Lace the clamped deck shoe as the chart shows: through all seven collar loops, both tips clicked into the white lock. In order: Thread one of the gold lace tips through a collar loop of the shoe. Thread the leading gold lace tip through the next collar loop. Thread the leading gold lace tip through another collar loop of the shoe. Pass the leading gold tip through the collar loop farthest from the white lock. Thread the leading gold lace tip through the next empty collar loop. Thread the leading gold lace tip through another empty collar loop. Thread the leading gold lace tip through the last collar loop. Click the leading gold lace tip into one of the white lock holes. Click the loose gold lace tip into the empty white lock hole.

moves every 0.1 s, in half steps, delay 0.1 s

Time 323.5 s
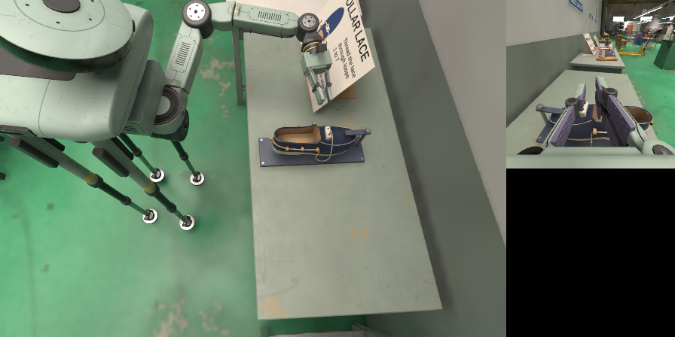C568 R559690385518518403402500482016e458678455

B503514492
B502512493
B502509494
B502507495
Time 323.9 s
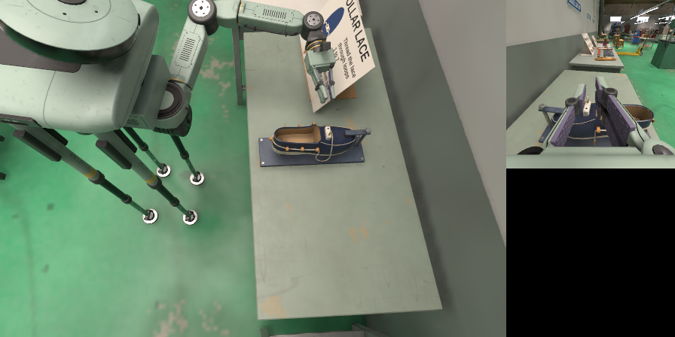C568 R561690387516518403401500484016e462678459

B502505496
B501504498
hold
hold
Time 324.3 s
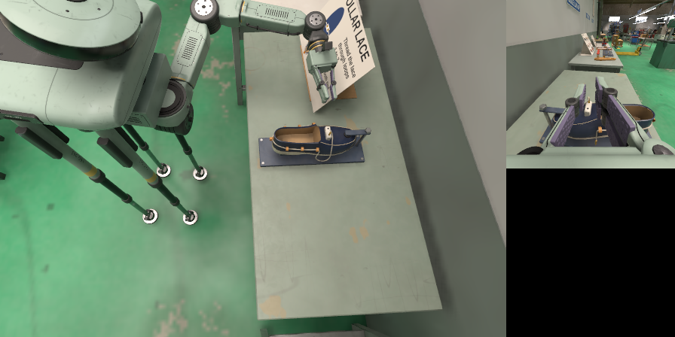C568 R562690387515518403401500485016e463678460

hold
hold
hold
R491540508500496500500
R483580513498492499500
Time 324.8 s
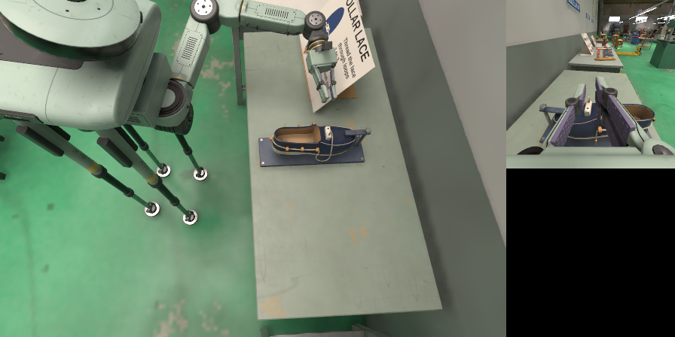C568 R562690387515518403401500484016e462680460

R481598519496488499500e461550523
R481596519498488499500e465544518
R479596518500490500500e465548516
R480592515498490499500e468548513
